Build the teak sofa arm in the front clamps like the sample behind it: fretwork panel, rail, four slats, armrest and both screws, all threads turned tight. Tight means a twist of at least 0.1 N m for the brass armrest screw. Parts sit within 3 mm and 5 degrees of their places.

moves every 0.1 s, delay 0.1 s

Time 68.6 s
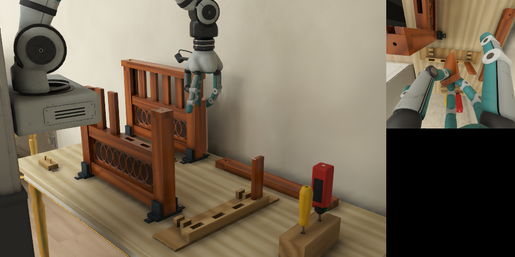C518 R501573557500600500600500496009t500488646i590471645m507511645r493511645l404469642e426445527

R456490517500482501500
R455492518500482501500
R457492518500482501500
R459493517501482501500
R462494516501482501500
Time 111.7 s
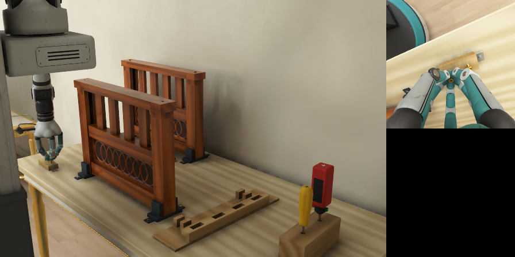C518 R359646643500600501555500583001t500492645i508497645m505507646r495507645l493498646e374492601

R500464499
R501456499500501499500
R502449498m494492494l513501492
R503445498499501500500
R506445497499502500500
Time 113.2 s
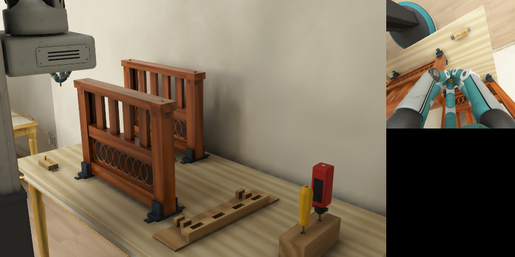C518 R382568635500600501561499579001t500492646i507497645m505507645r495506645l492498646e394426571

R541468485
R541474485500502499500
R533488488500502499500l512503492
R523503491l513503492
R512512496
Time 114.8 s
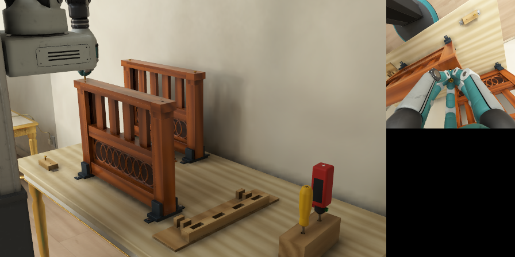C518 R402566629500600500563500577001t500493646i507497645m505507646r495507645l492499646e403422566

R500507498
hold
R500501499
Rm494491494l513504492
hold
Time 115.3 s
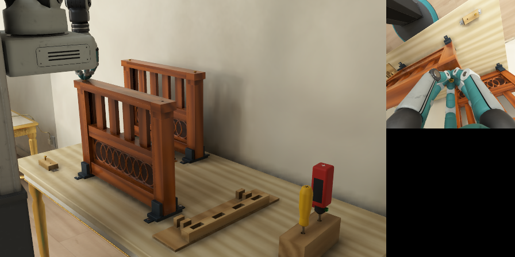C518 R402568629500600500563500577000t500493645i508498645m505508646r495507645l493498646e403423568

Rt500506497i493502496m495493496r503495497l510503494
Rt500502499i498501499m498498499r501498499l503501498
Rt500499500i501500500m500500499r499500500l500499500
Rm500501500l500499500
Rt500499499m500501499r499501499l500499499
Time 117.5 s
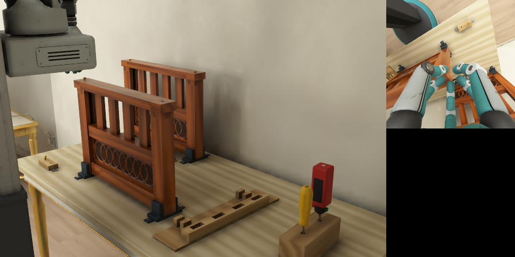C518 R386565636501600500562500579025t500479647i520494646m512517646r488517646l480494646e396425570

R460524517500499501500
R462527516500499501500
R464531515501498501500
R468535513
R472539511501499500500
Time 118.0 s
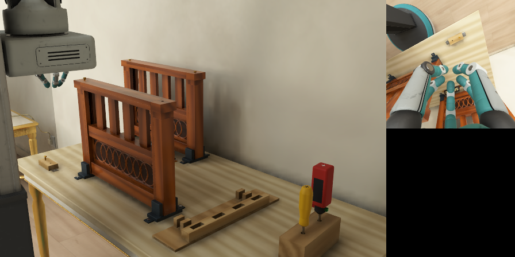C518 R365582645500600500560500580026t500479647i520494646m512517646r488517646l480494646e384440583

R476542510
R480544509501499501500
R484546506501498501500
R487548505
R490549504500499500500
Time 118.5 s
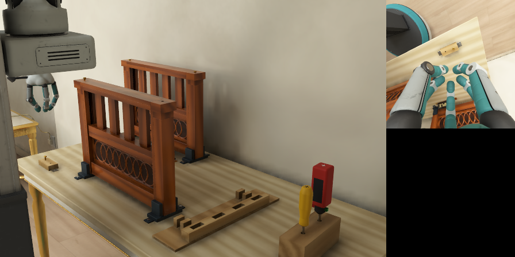C518 R354607650500600500558500581026t500479647i520494646m512517646r488517646l480494646e375462594

R493549502500498500500
R496549501501498501500
R497548501
R499543500
R500536499501499500500
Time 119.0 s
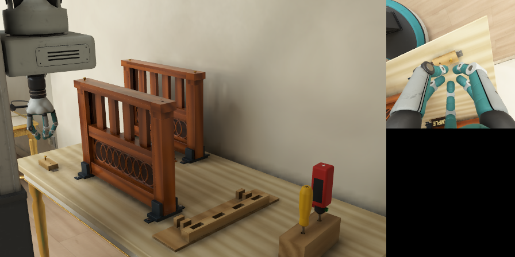C518 R351634651500600500556500583026t500479647i520494646m512517646r488517646l480494646e372486599

R500525499
R500516499
R500507499
hold
hold
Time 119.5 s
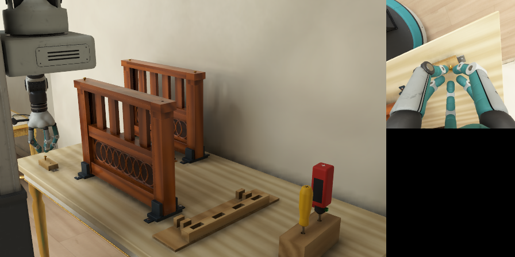C518 R351643651500600500556500583026t500479647i520494646m512517646r488517646l480494646e372494600

hold
R501506500t500501500i499500500m499499500r501499500l501500500
R501512500t500505498i495502497m496495497r504495497l506502497
R501514499t500501500i499500500m499499500r500499500l501500500
R500513499i500500501
R500512499r498502502
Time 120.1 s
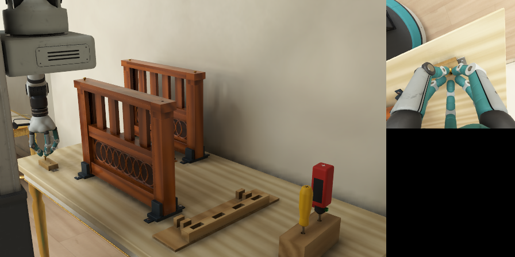C518 R351649651500600500556500583021t500481646i518494646m511515646r489515646l482494646e372500600

R500509499
R500504499
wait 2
Rt500502500i498501500m500499501r502498500l501500501
Rt500505500i495502500m498497501r504496500l504501501
Rm497496500r504495500l504501500
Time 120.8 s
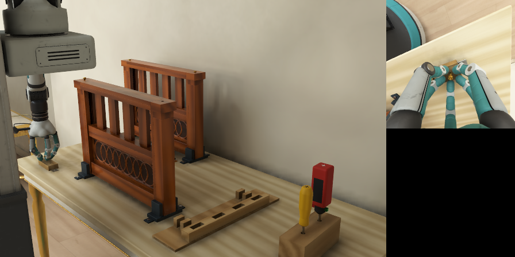C518 R351651651500600500556500583022t500481647i518494647m511515647r489515647l481494647e372502599

Rt500505500i494502500m496495500r504495500l506502500
Rt500505500i494502499m496495499r503495499l506502499
Rt500505500i494502500m497495500r504495499l505502500
Rt500505500i494502500m496495500r503495500l506502500
Rt500500499i499500499m496495499r501499499
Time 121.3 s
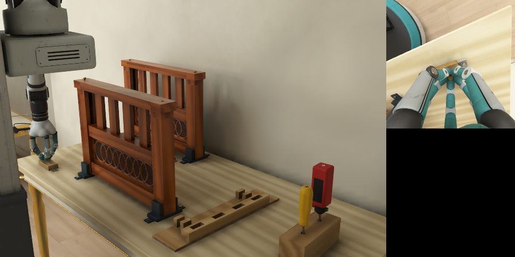C518 R351651651500600500556500583008t500488647i512496648m507510648r493510647l488496647e372502599

Rt500503498i495501497m497496497r503495497l505501497
Rt500506496i491503493m494492493r506492493l509503493
Rt500511495i486505492m492489491r509488492l513504491
Rr508489492
Rt500507496l510503494
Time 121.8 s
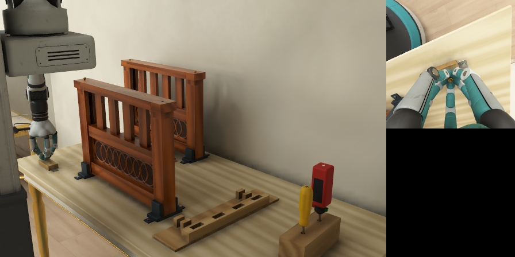C518 R351651651500600500556499583000t500491646i508497645m504506646r495506645l492497645e372502599

hold
hold
R501489499
R501478499
R500469500
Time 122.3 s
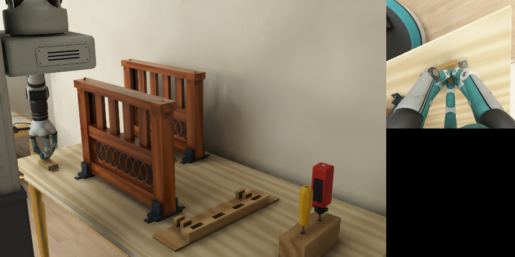C518 R351648651500600501556499583000t500491645i508498646m504506645r495506645l492497645e372498600

R500464499
R500456499499502500500
R500450499499503500500
R501447500500503500500
R501446499500503500500
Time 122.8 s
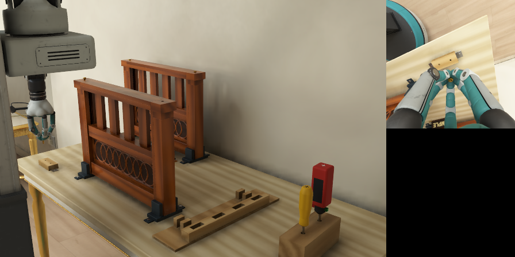C518 R351625651500600500558500581000t500491645i508498646m504506645r495506645l492497645e373475597

R503446498499503500500i489503493r507492494l509504494
R505446497499503500500
R508447496500503500500
R511448494500503500500
R515449491499503500500
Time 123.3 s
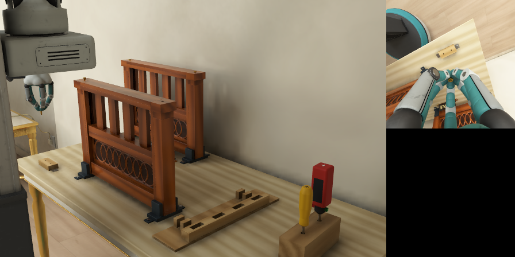C518 R354596650500600501563500578000t500491645i507497646m504506646r496506645l492498645e378451589

R518451489499504500500
R524455486500504500500
R529458483500503499500
R534463481499503499500
R538469479499503500500
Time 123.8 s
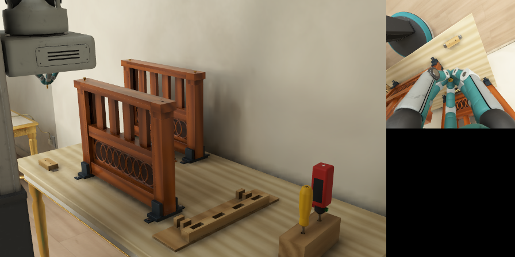C518 R367571643500600501567500574000t500491645i507497646m504506646r496506645l492498645e388431575

R542477477500503500500
R544482475500503500500
R545485473499502499500
R545487473499502499500
R544489471500503500500
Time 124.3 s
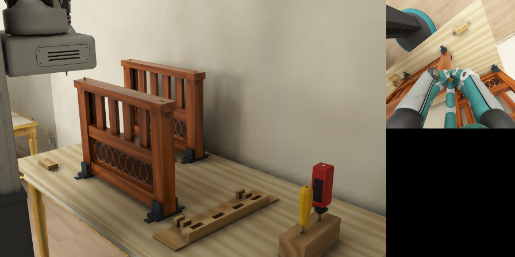C518 R390560630500600500571500570000t500491645i507497646m504506646r496506645l492498645e400420562

R543489470500503500500i489504493m493492493l508505495
R542488468500502499500
R541488467499502499500
R540489466499503499500m494491493
R540489465500503499500
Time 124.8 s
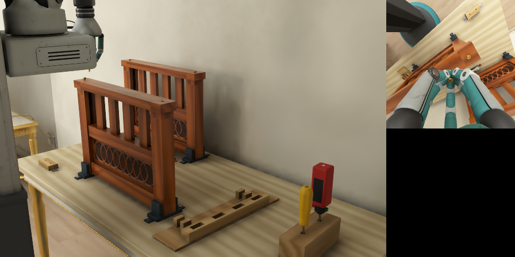C518 R414554613499600500575500566000t500491645i508498646m504507646r496506645l492498645e408413546

R539489464500503499500
R538489463499503499500
R537490462499503500500
R536490462500503500500
R536490461500503499500
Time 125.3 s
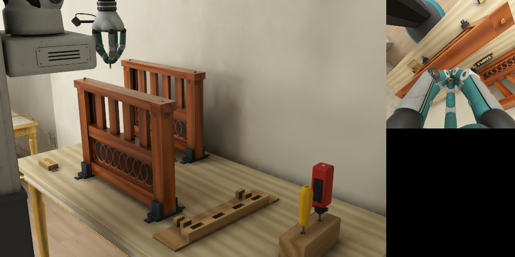C518 R435549594499600501578501562000t500491645i508498646m504507646r496506645l492498646e410409530

R535490460499503499500
R535491459499503499500
R535492459499503499500
R535494459499503499500
R536497459499503499500
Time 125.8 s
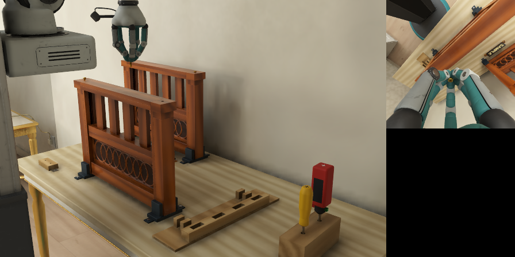C518 R455544572499600501582500557000t500491645i508498646m505507646r496506645l492498646e407408520

R536502459499504499500
R535508460499504500500r506491493
R532518464499503500500
R527527470499503499500l510503493
R517531481
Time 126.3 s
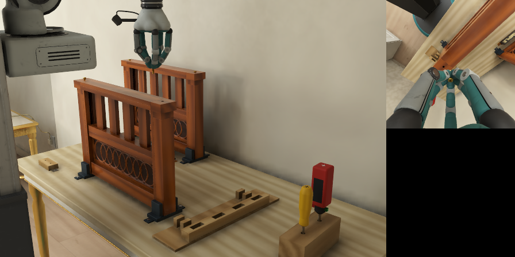C518 R473550552499600501585501552000t500491645i508498646m504507646r496506645l492498646e417409523

R508530491500502499500
R503524497
R501517498
R499508499
R499502499
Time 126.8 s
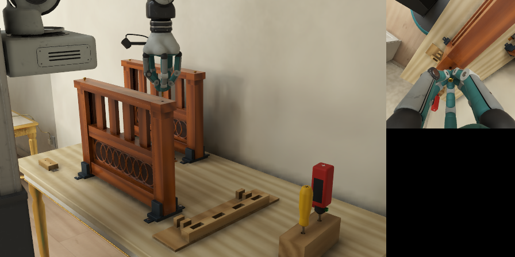C518 R476563548500600500587500550000t500491645i508498646m504506645r496506645l492497645e429412528

hold
hold
hold
R501503500
R501507500
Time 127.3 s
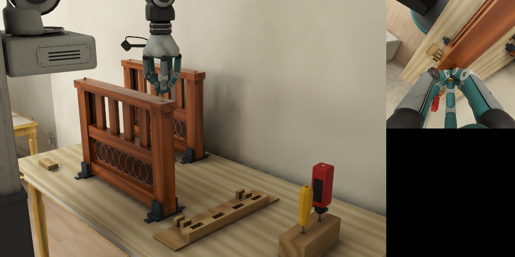C518 R476563548500600500587500550000t500491645i508498646m504506645r496506645l492497645e430412528

R500508500
R500507499m493491493r505491494l509504494
R500507498
R500507499
R499504499
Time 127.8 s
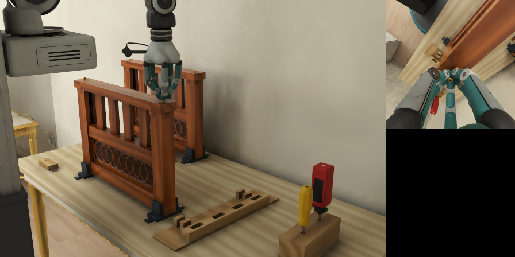C518 R476568548500600500587500550000t500491645i508498646m504506645r496506645l492497645e435414530

hold
hold
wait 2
Rt500503498i494502496m496495496r502496497l505502497
Rt500501500i499500500m500499500r500499500l501500500
Rt500499500i501500500m500501500r500501500l499500500
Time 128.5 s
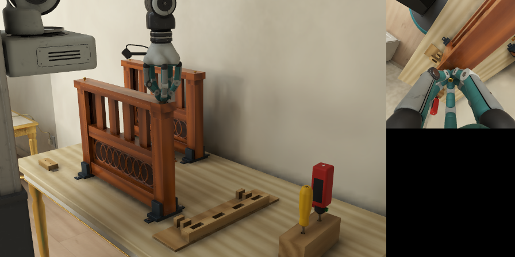C518 R476568548500600500587500550000t500491645i508498646m504507645r495506645l492498645e435414530

Ri501500500m501501500r500501500
Rt500499499r500501499l499499499
Rt500499499i501500499m501501499r499501499
Rt500495500i504498500m503503500r497503500l496498500
Rt500496500i506498500r497503500l496499500
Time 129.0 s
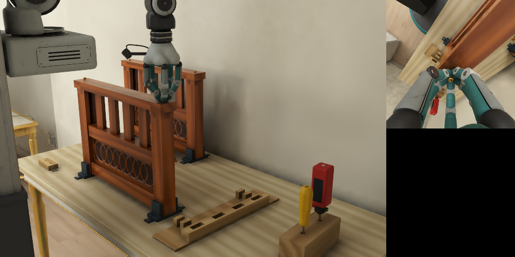C518 R476568548500600500587500550004t500489645i509497646m506508645r494508645l490497645e435414530

Rm503503500r497503500
Rm502502500r498502500
Rr499501501l499500501
hold
hold
R500490499t500495501i504499501m503504501r498504501l496498501
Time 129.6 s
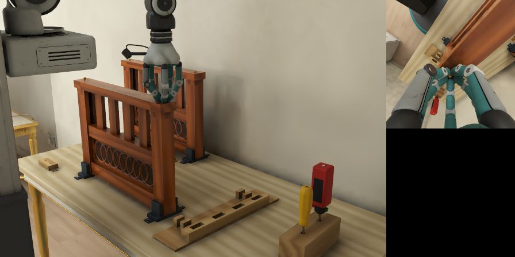C518 R476568548500600500587500550013t500485645i515495646m509512645r491512646l486496646e435414530

R502481498t500491501i508498500m505508501r495507500l492497500
R513483492t500488501i511497500m507510501r493510500l489496500
R527491487500499500500t500488500i512496500m507511500r492511500l487496500
R539501483500498500500t500488501i512496501m507511501r492511501l487496501
R545509481499497500500t500488501i512496501m507510501r492511501l487496501
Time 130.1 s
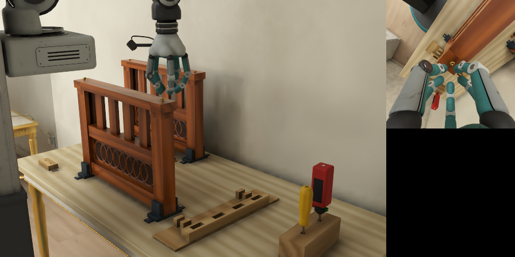C518 R485562545500600501586500551038t500472646i526492646m516522646r484522646l475492646e436414527

R546513480499496500500t500488500i512496500m508510500r493510500l488496500
R545514480500495500500t500490500i510496500m506508500r494508500l490497500
R545514480500495500500
R544514480500496499500m502503500r498503500
R544514480500497499500
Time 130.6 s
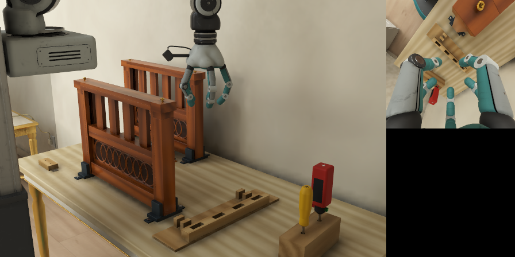C518 R510570534499600500582501558068t500457647i540487647m524534647r475534647l460487646e456424525

R544514481500497499500
R544514481499496499500
R544514481499496499500
R544514481500497499500
R544514481500497499500
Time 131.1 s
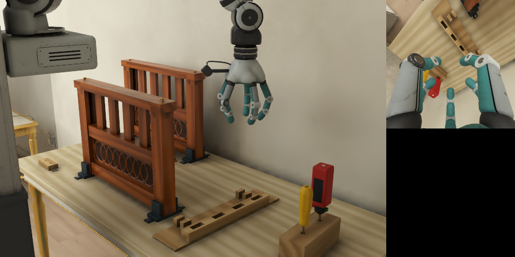C518 R535578524499600500578501563070t500457647i541486647m525535647r475534647l459487646e472439520

R543514481500497499500
R543514481500496499500
R544515481500496499500
R544515481500496499500
R543516481500496499500
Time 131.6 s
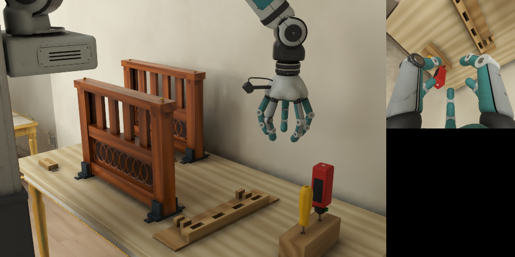C518 R560587514499600500573500568070t500457647i541486647m525535647r475534647l459487646e485459515

R541516482500497499500
R535516485499498499500
R527516489
R514515494
R503512498500500499500
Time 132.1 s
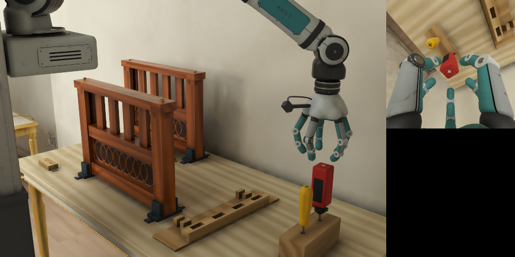C518 R580597506499600500570501571070t500457647i541486647m525535647r475534647l459487646e492483512

R499506501
hold
hold
hold
hold
hold
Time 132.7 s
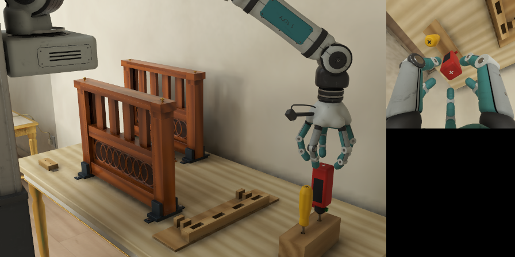C518 R580599506500600500570500572070t500457647i541486647m525535647r475534647l459487646e492485512

R497498501
hold
hold
hold
R498506500500499500500
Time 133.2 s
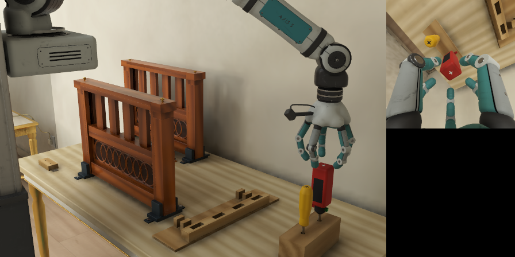C518 R580599506500600500570500572070t500457647i541486647m525535647r475534647l459487646e492484512

R498514501500498500500
R498519501
R499519501
R498519500
R498518500t500503500i498501500m499498500r501499500l501500500
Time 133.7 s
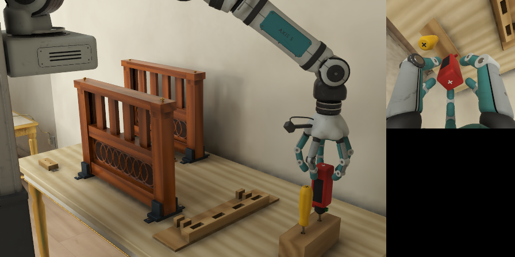C518 R579609507499600500569501573070t500457647i541486647m525535647r475534647l459487646e493493512

R499516500t500506500i495502500m497496500r503496500l505501500
R499513500
R499506500t500506500i495502500m497496500r503496500
R499501500t500506500i495502500m497496500r503496500l504502500
Rt500506500i495502500m497496500r503496500l504502500
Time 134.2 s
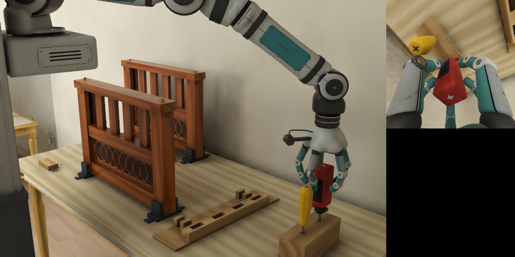C518 R580615506500600500569500573057t500465647i535489647m522530647r478530647l464488646e493499512

Rt500506500i495502500m497496500r503496500l504502500
Rt500506500i495501500m497496500r503496500l505501500
Rt500506500i495501500m497496500r503496500l505501500
Rt500506500i495501500m500499500r500501500l505501500
Rt500500499i495502500r500501500l505502500
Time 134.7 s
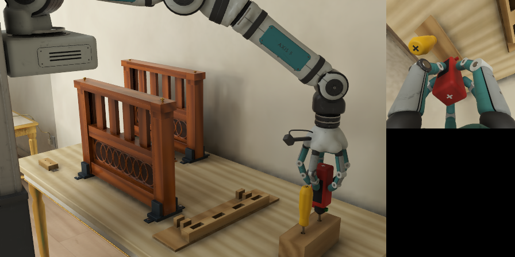C518 R580615506500600500569500573047t500472648i528491647m519526647r481527647l471490647e493499512

Rt500500499i495502500l505502500
Rt500504498i498501499m498497499r502497499l501500499
Rt500517493i483505491m487483491r512483491l517505491
Rt500528486i467511478m478470479r521470480l533510479
Rt500534478i459513467m473462468r526463469l542513468
Ri460512468m476463469r524464470
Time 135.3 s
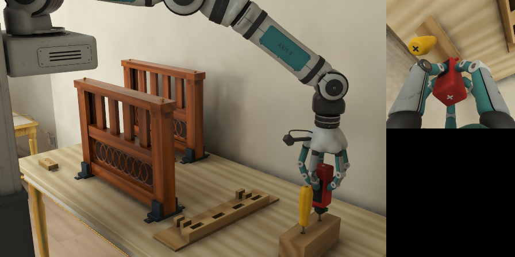C518 R579615506500600500569501573042t500474646i525493646m516526646r483526646l473492646e493499512

Rr523465471
Ri460511469l540512470
Rm478463470
hold
hold
R499497500
hold
Rt500533478m479463469r521464471l540511470
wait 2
R498486501m480462470r521464472
R498473501
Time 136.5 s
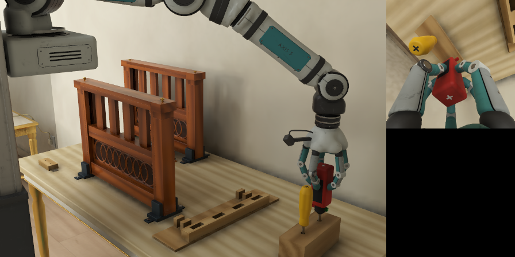C518 R579614506499600500569501573041t500474646i524493646m516525646r484525645l473492645e493497512

R499459500
R497451501
R487450506
R474456511
R464461514500502500500
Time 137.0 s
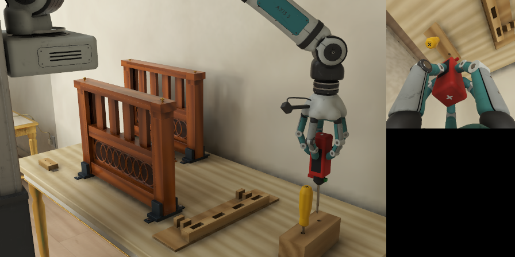C518 R574591509500600500569500573041t500474646i525493646m516525646r484525645l473492645e489471513

R461464516500503500500
R460466516501503501500
R460466516501504501500t500534477i460511469m481462470r520464472
R460466516500504501500
R459466516500504501500
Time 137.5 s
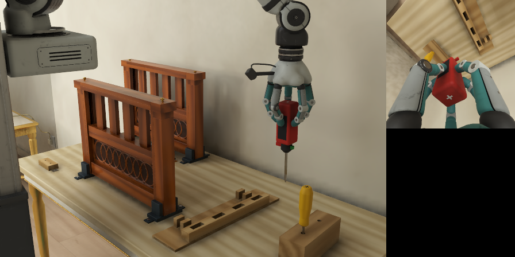C518 R553572517500600500573500568041t500474646i524493646m516525646r484525645l473492645e475443517

R459467516500503501500
R459467517500503501500m481462471r519464473
R460467517500503501500
R460467516500503501500
R460467516500503500500
